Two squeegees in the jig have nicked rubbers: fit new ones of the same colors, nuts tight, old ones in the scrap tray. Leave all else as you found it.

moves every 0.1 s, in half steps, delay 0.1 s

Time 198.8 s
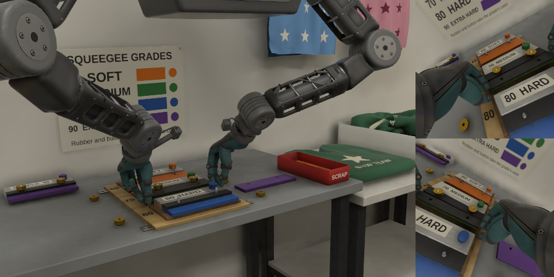C512 R505588527486599491449500586013t515533624i523560626m507561625r490540566e607508536 L459588502513599509553501415013t515468625i523440625m507439626r490460566e433497402

R496464500 L503464502
R493470503i501502500 L501470505
R485480517i501502501 L491480523i502498501
R476490537i502503501 L480490541i502497501
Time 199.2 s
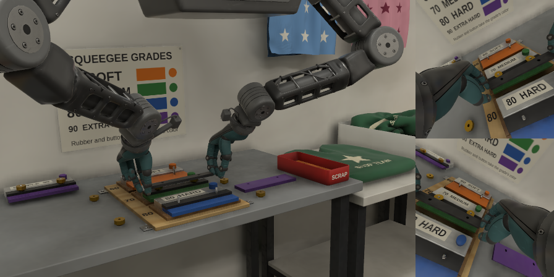C512 R505582528486599491449500586012t515533624i523560624m507561625r490540566e608507536 L459581502513599509553501415013t515468625i523440625m507439626r490460566e431495401

R458496561 L464496567
R448498578e468526537 L454498584e474546552
R440498588499500502500i501502501e460528543 L448498595e469552563
R441498590e458528542 L448496597e469550568
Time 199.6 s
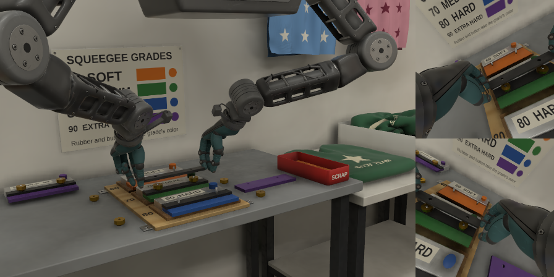C512 R499581538486599491449501586013t515533624i524561625m507561625r490540566e605509540 L452580512513599509553501415013t515468625i524440625m507439626r490460566e428501407

R447500580e461524535 L455498587501504498500
R456500565e465520530 L464500572i501497501
R468500541e474512520 L479502546
R481502519 L493502524
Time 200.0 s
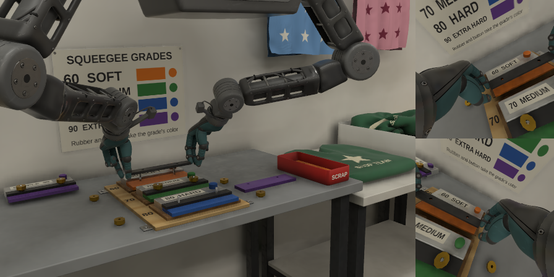C512 R490581553486599491449501586013t515533624i524561625m507561625r490540566e598514548 L443580528514599509552501415014t515468625i524439625m507439626r490460566e422509419

R492500502499500502500 Li501498500
R497500498
L505498503
Ri501501501
